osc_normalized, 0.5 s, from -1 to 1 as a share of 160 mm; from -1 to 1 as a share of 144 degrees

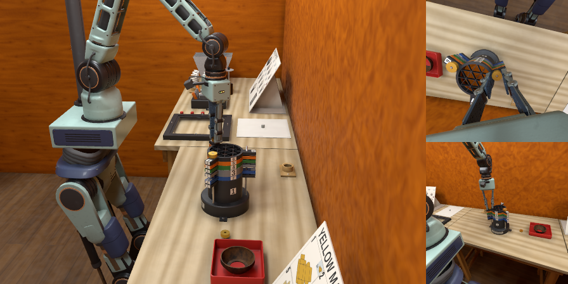R 419 -91 222, 0 0 -100, -43 90 0, 26. Base. Camera 505 -1315 718, -7 92 -39, 100 7 -1

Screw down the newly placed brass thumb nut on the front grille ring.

[0.000, 0.000, 0.005, 0.000, 0.000, -0.172, 0.80, 0.000, 0.000, 0.000]
